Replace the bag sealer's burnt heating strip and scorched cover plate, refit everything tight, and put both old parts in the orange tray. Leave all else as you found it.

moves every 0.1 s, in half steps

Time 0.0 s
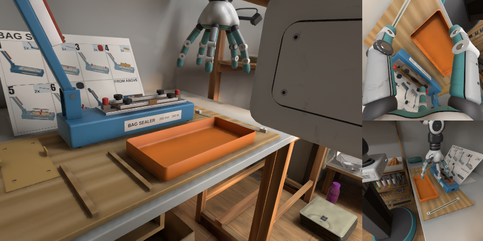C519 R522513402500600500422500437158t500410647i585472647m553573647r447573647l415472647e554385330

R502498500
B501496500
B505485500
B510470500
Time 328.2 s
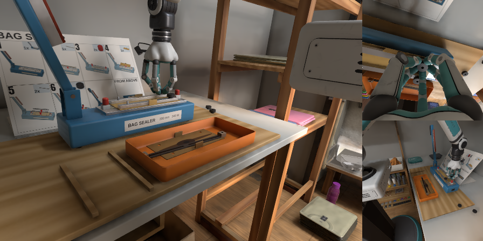C519 R485538429501600500600499495019t500482645i516495645m511514645r490514645l484494645e542409377

R502500500500608500500t500499500i501500500m500500501r499500500l500499500
R504500499500580502500m500501500l499500500
R504500499500536500500t500499500m500500499r499500500
R502500500500480500500t500499500i501500500m500501499r499500500l499500500
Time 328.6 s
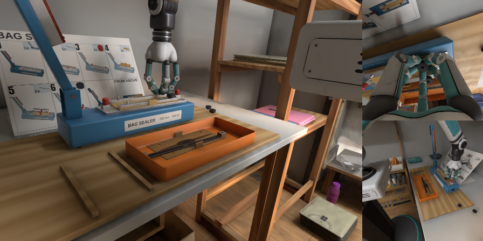C519 R485538429500600499588499453023t500480646i518494645m511516645r489516646l482494646e542409377

R502500500500430500500t500498500i502500500m501501500r498501500l498499500
R504498499500402500500t500496500i504499500m503503500r497503500l495498500
R504498499500394500500l496499500
R502498500500392502500m502502500
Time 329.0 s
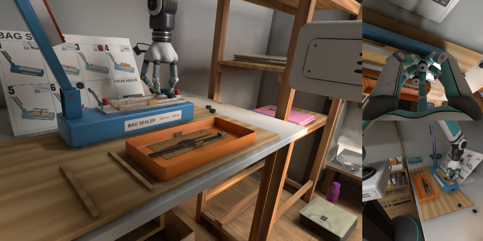C519 R485538429501600500598499521030t500477646i521494645m514518645r486518646l478493645e542409377

R502496500500392502500t500498500i502499500m501502500r499502500l498500500
R502496500500392500500i502499501m501502501r499502501l498499501
R502498500500392500500t500498501i503499501
R502498501500392500500r499502501l498499501
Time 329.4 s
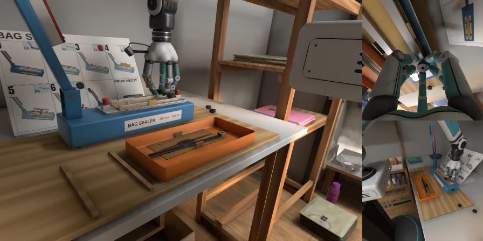C519 R485538429500600500553500585034t500475646i523493646m515520646r485520647l477492646e542409377

R504498501500392500500
R504496499500392500500l499500500
R504498499498394500500
R502498500498394500500
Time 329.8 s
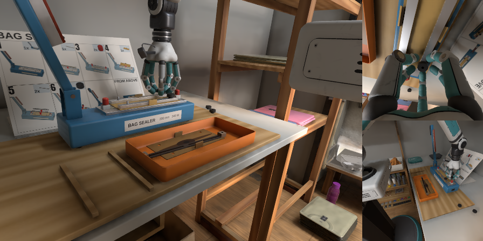C519 R485538429500600500477500597035t500474647i524492646m515520646r485521647l476492646e542409377

R502498501500392500500
R502498500500392500500
R504498499500392500500
R504498499500392500500
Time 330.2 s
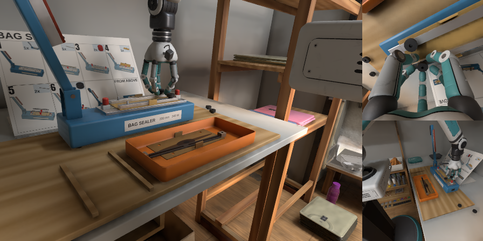C519 R485538429500600500414500552035t500474647i524492646m515520646r485521647l476492646e542409377

R502496500500392500500
R502496500500392500500
R502498500500394500500
R504498499500394500500
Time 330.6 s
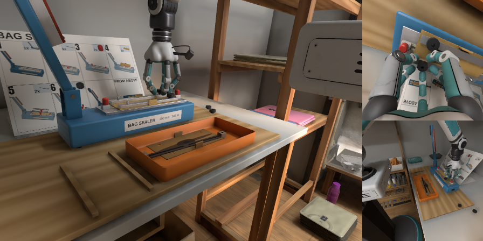C519 R485538429500600500403500476035t500474647i524492646m515520646r485521647l476492646e542408377

R502498500500392500500
R502498500500392500500
R502498500498392500500
R504498499498392500500
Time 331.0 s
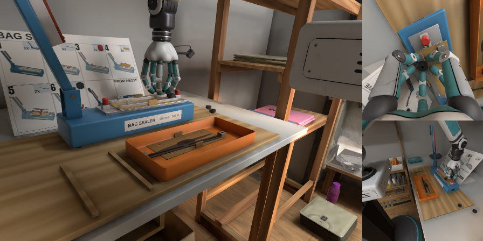C519 R485538429500600500450500413035t500474647i524492646m515520646r485521647l475492646e542409377

R504498501500392502500
R504498499500392502500
R502496500500394500500t500503500i498500501m499499501r502497500l502501501
R502496500500394500500t500505500i495501501m497496501r503495500l505502501
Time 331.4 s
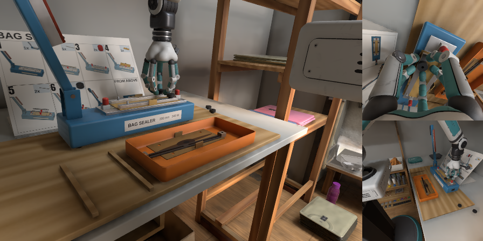C519 R485538429500600500526500404033t500476647i524492647m515520647r485520647l476492647e542409377

R502498500500406500500t500505500i492503500m497496500r503495500l505502500
R504498499500444500500t500505500i494502500m497495500r504495500l506502500
Rt500505500i494502499m497495499r504496499l506502499
Rt500503499i496501498m497496498r503496498l505501498
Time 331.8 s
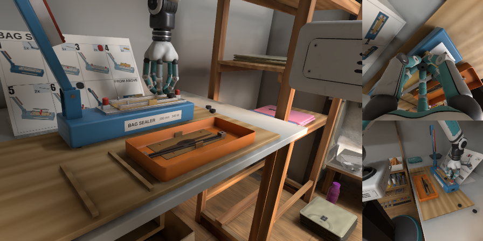C519 R485538429500600500558500418021t500481647i518494647m511515647r489515647l482494647e542409377

Rt500505497i492503495m495493495r505494495l508503495
R504498499500514502500t500506496i489503494m494492494r506491494l511503494
R502498500500552502500
R502496501500590500500t500506496i490503494m494493495l510503494
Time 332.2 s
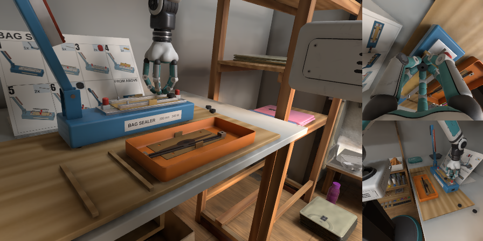C519 R485538429500600500535500406019t500482646i517494646m511514646r490514646l483495646e542408377

R502496501500606500500t500507496i489504494m493493495l511503494
R502496500500608500500t500508495i487504492m492491493r507490493l513504492
R504496499500608500500t500508496l514503492
R504496499500608500500m492490493
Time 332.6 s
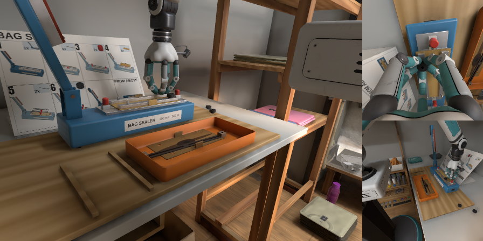C519 R485538429500600500458500409018t500482645i517495646m511514645r490513646l483495646e542408377

R504496499500608500500m492491494
R504496499500608500500
R504496499500608500500
R504496499500608500500
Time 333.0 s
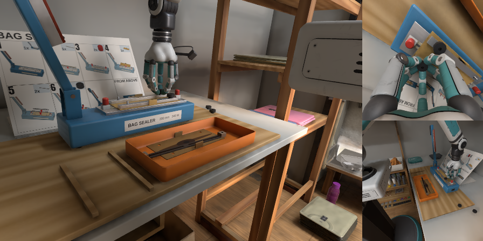C519 R485538429500600500406500467019t500482645i517495646m511514645r490514646l483494646e542408377

R504496499500608500500
R504496499500608500500
R504496499500608500500
R504496499500608500500
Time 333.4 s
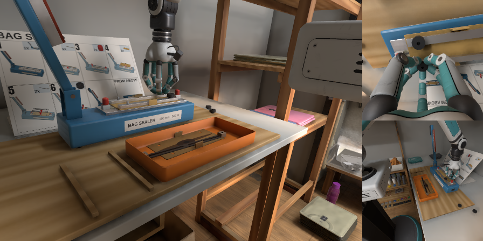C519 R485538429500600501410500544019t500483645i517495646m511514645r490514646l483495646e542408377

R504496499500608500500
R504496499500608500500
R504496499500608500500
R504496499500608500500
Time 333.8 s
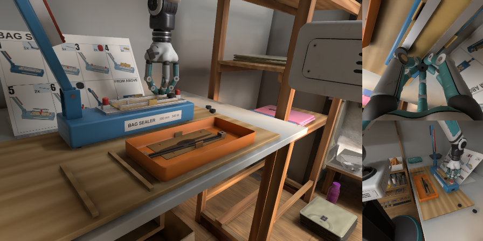C519 R485538429501600500469500595019t500483645i517495646m511514645r490514645l483495646e542409377

R504496499500608500500
R502496500500608500500
R502496500500608502500
R502496500500608502500
